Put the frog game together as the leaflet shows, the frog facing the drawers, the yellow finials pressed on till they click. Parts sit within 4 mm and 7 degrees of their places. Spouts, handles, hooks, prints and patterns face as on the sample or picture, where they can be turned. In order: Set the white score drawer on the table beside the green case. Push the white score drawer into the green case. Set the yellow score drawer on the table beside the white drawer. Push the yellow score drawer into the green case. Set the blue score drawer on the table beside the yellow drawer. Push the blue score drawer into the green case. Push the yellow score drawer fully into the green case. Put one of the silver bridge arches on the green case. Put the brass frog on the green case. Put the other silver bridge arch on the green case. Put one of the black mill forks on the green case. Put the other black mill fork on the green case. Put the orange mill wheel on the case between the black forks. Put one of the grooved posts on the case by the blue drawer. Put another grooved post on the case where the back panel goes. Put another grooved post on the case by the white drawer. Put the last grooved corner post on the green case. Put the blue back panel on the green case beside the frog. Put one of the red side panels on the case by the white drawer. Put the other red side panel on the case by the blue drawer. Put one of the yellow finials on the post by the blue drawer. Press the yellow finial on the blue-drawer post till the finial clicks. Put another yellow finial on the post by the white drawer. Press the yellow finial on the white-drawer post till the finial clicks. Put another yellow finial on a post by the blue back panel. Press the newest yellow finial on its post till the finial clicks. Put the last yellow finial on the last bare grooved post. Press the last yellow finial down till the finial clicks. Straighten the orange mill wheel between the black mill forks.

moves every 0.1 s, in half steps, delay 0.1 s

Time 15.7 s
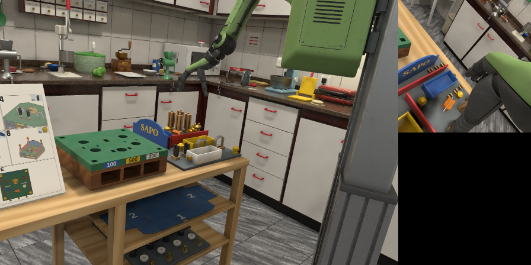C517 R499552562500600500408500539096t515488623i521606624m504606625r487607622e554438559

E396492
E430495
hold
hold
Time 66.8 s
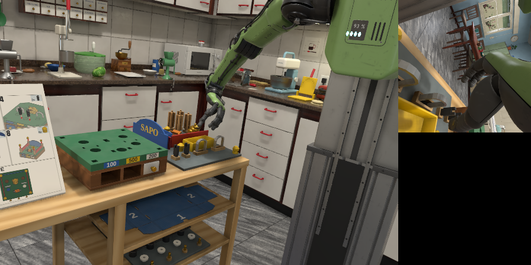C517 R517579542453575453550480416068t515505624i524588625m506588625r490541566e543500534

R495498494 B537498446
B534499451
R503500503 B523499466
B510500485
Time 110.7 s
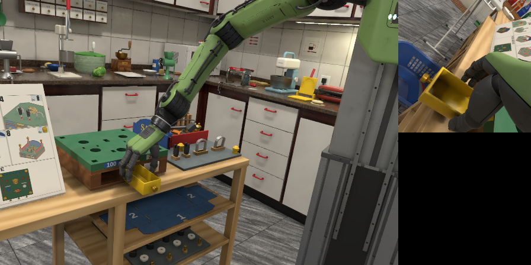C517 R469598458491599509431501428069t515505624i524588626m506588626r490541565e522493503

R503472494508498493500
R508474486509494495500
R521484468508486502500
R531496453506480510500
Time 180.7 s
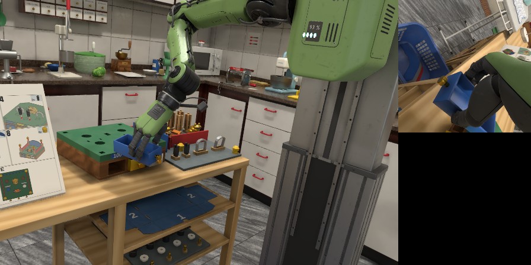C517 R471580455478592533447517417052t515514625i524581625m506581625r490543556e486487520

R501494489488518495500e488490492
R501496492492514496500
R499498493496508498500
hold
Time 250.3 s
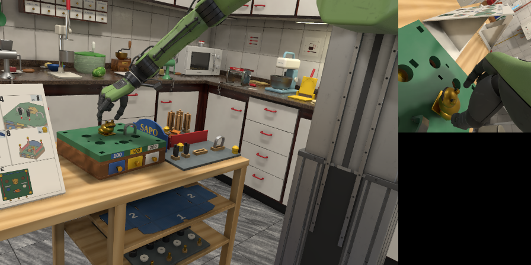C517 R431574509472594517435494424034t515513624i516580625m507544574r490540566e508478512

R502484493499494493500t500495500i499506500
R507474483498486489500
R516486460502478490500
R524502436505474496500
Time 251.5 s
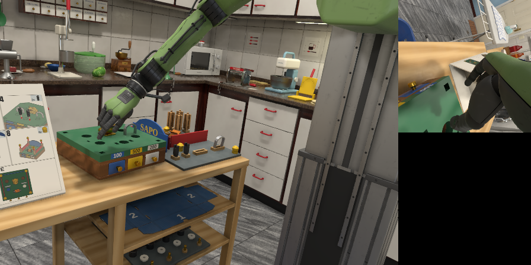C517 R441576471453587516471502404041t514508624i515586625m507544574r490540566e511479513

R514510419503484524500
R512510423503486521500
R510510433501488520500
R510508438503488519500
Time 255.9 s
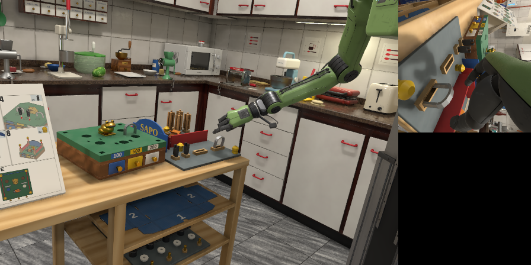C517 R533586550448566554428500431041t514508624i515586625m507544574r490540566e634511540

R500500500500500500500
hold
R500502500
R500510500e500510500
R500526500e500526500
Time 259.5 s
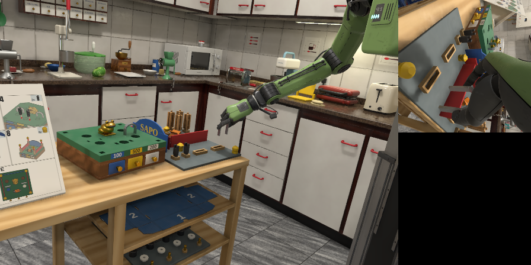C517 R536582560460574554424506436028t515518624i515576625m507545563r490542556e632503558

R507460556498522488500
R501460553500524490500
R498460550500526490500
R494460546501526494500
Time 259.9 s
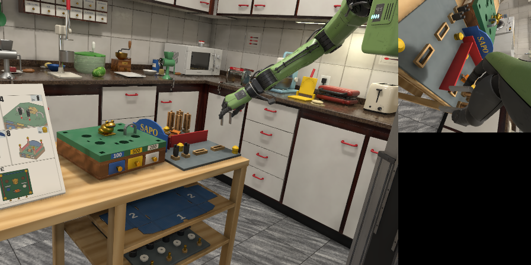C517 R538574573477578559415513449028t515518624i515576625m507545563r490542556e624485568

R489460541503526496500
R486460536504526501500
R481460531506524503500
R477464527503522507500
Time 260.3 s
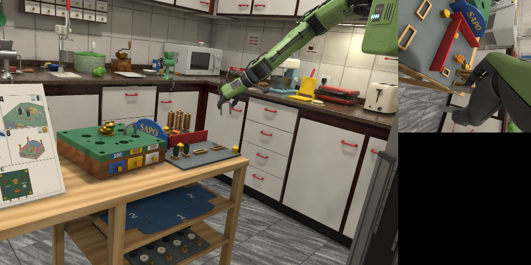C517 R536566582491577563407516467028t515518624i515576625m507545563r490542556e612470572

R474470520498518510500
R480478513499512508500
R489488504499504504500
hold
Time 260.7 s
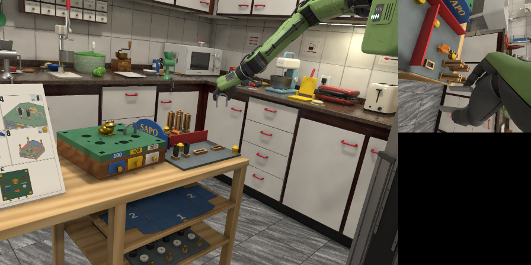C517 R531559587495577564403511479028t515518624i515576625m507545563r490542556e605463572

hold
R502500500
B502500503
B507500513
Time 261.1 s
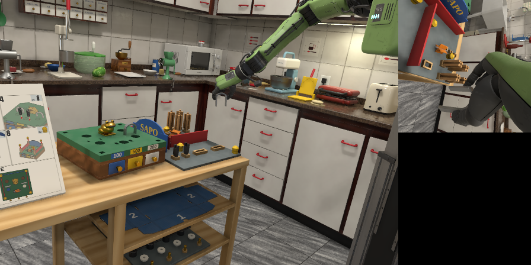C517 R531559587495577564403510480028t515518624i515576625m507545563r490542556e605463572

B515500525
R493500497 B523501536
B530501543
R493500494 B536501549
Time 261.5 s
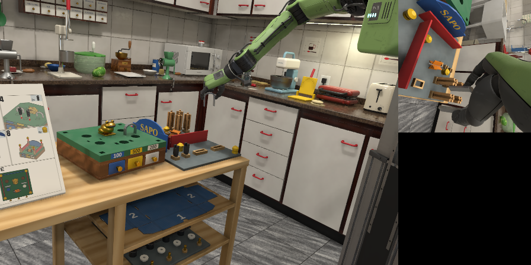C517 R513559576488577563405510470028t515518624i515576625m507545563r490542556e588463568

B540501557
B543501564
B543501568
B542501568
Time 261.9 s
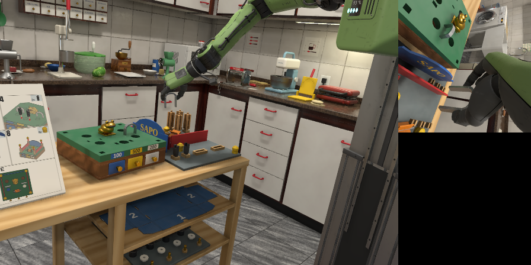C517 R474559547477577560412510453028t515518624i515576625m507545563r490542556e549463553

R499498497 B540501567
B537501561
B532501553
R504498501 B525500542
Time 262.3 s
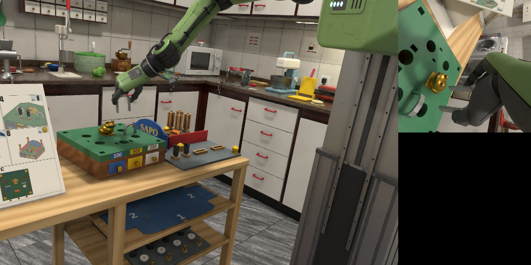C517 R439559508466577554424511436028t515518624i515576625m507545563r490542556e511463529

Rt500522495r500501499 B517500530
R506498505 B509500518
hold
R503500506
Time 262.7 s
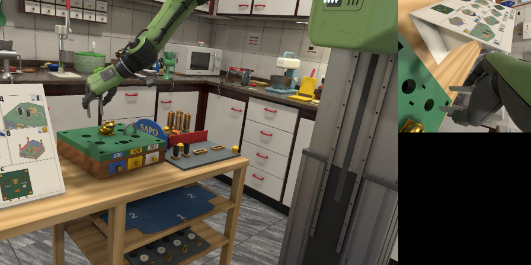C517 R426559487461577551430511430027t514518624i515576625m507545563r490543556e496463516

hold
hold
R498500496
hold
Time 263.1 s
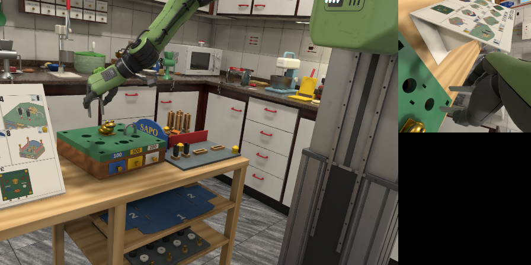C517 R426559488460577550430510429027t514518624i515576625m507545563r490543556e496463516

hold
Rt503522495
hold
hold
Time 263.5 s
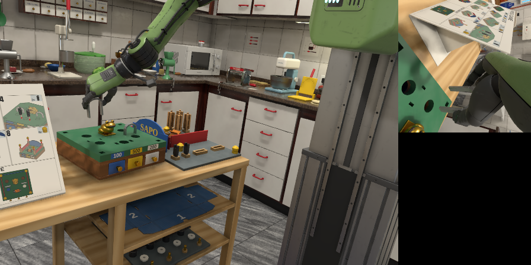C517 R426559488460577550430510429027t514518624i515576625m507545563r490543556e496463516

R499504499497500494500
R497506497493500490500
R497508503493500493500
R496508513496500499500
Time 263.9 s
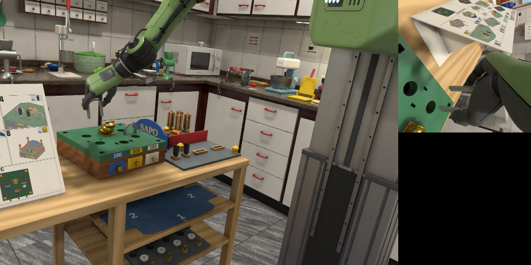C517 R426560487463579548431511429027t515518624i515576625m507545563r490543556e493460513

R498510520496498504500
R502518518495498509500
R505526510495496509500
R504532501497496509500
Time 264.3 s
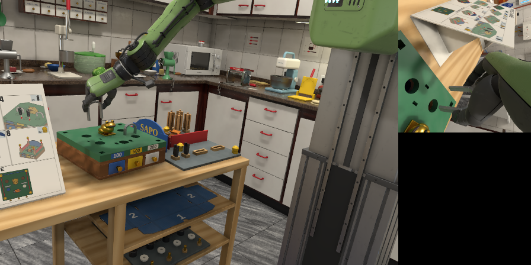C517 R425563491461580545431507428027t515518624i515576625m507545563r490543556e500468519

R504536496499498507500
R504540493499498507500
R501542496
R501540499499500504500
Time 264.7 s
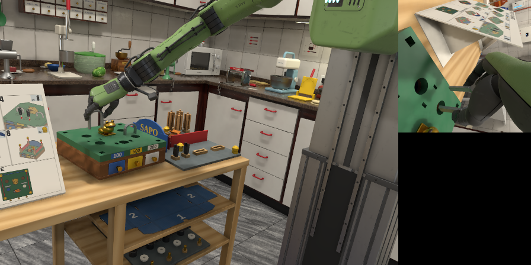C517 R426570490456579543432502426027t515518624i515576625m507545563r490543556e512486521

R500536500
R500528497499500501500
R500516497
hold
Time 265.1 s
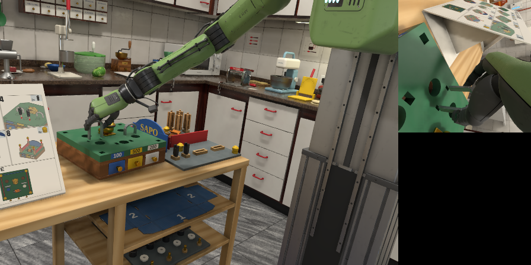C517 R426578490454578542432500426027t515518624i515576625m507545563r490543556e517498518

hold
R500498500500500500500
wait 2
R500502500
R501504501503498500500
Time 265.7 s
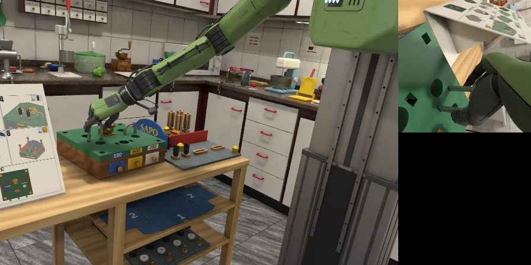C517 R426579490454578542433500426027t515518624i515576625m507545563r490543556e518499517

R501504501
R500504500
R500506500
R500508500500500500500
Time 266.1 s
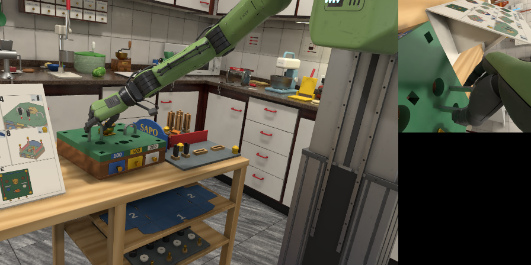C517 R426579490453578542433500426028t515518624i515576625m507545563r490543556e518500517

hold
hold
hold
hold
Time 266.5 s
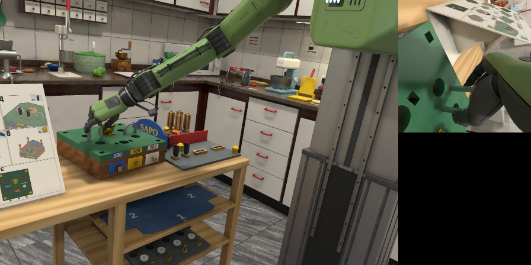C517 R426580490453577542433500426028t514518624i514576625m507545563r490543556e518501516

R501502499501500499500
R501498499503500500500
R500498500
R500498500
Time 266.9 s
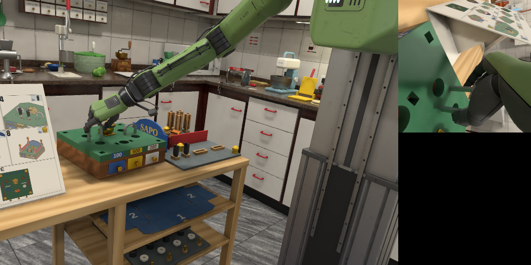C517 R426580490453577543433501426028t514518624i515576625m507545563r490543556e518501516

R500498500
hold
hold
R500500500500498500500
hold
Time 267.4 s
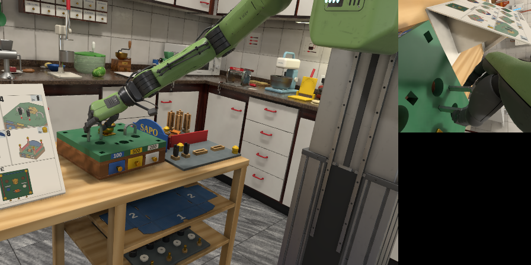C517 R426579490453577543433501426028t515518624i515576625m507545563r490543556e518501517

R501500501500498500500
R501502501
R500506500
R500506500
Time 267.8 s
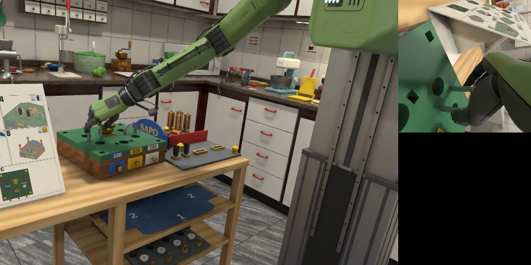C517 R426580490452577542434501425028t515518624i515576625m507545563r490543556e518500517

R501504499
hold
hold
hold
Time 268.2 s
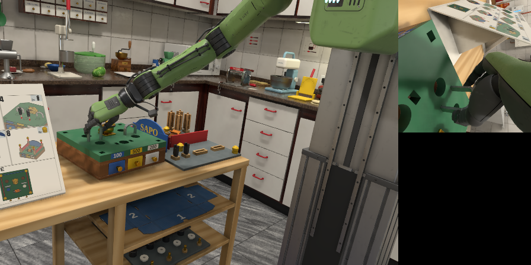C517 R426580490452577543434501425028t515518624i515576625m507545563r490543556e518502516

R501508501
R501516501499498501500
R500518503
R500518503
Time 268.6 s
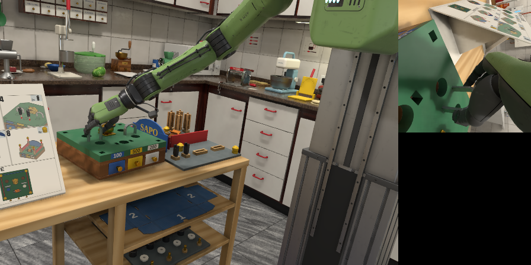C517 R426582490452577542435500424027t514518624i515576625m507545563r490543556e519503515

R500518503
R500516503
R502514504
R502510504
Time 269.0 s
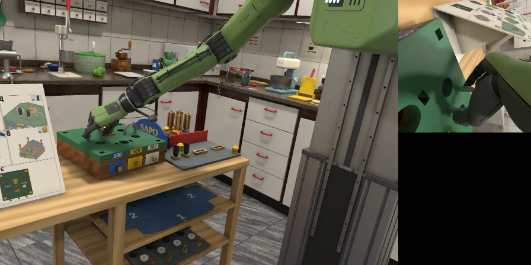C517 R426584490451577541435500424027t514518624i515576625m507545563r490543556e520506514

R502508504
hold
hold
R501502501t502511499i502489499
R501498501t501500500i500499500
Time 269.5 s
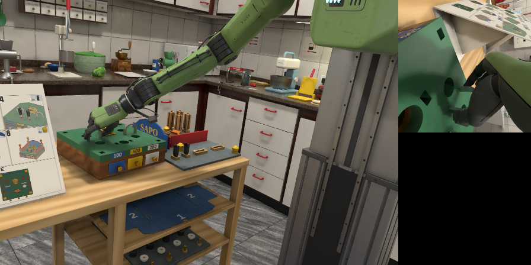C517 R426585490451577541435500424027t513518624i514576625m507545563r490543556e520507513

R501498501t500499500i500501500
Rt500498500i500502500
Rt500497500i500503500
Rt500493500i500506500m500499503r500499502
